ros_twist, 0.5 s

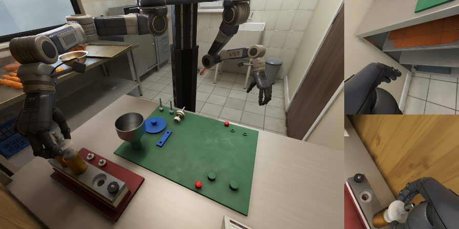R 556 -568 1020, 1 2 -100, 98 -22 1, 36, tips 15 21 124, 24 73 125, 6 73 125, -10 43 56, -22 42 51. L 302 269 833, -9 0 -100, -100 0 9, 96, tips 15 12 123, 21 -106 124, 4 -106 125, -13 -107 122, -28 -104 102. Base. Camera 898 -341 1321, -76 17 -63, 26 96 -6

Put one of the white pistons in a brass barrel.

right_twist: {linear: {x: 0.000, y: 0.000, z: -0.011}, angular: {x: 0.00, y: 0.00, z: 0.00}}
right_gripper: {position: 0.021}
right_thumb: {thumb_x: 0.000, thumb_y: 0.000, thumb_z: 0.000}
right_index: {index_x: 0.000, index_y: 0.000, index_z: 0.000}
right_middle: {middle_x: 0.000, middle_y: 0.000, middle_z: 0.000}
right_ring: {ring_x: 0.000, ring_y: 0.000, ring_z: 0.000}
right_little: {little_x: 0.000, little_y: 0.000, little_z: 0.000}
left_twist: {linear: {x: 0.000, y: 0.000, z: 0.000}, angular: {x: 0.00, y: 0.00, z: 0.00}}
left_gripper: {position: 0.096}
left_thumb: {thumb_x: 0.000, thumb_y: 0.000, thumb_z: 0.000}
left_index: {index_x: 0.000, index_y: 0.000, index_z: 0.000}
left_middle: {middle_x: 0.000, middle_y: 0.000, middle_z: 0.000}
left_ring: {ring_x: 0.000, ring_y: 0.000, ring_z: 0.000}
left_little: {little_x: 0.000, little_y: 0.000, little_z: 0.000}
cmd_vel: {linear: {x: 0.000, y: 0.000}, angular: {z: 0.000}}
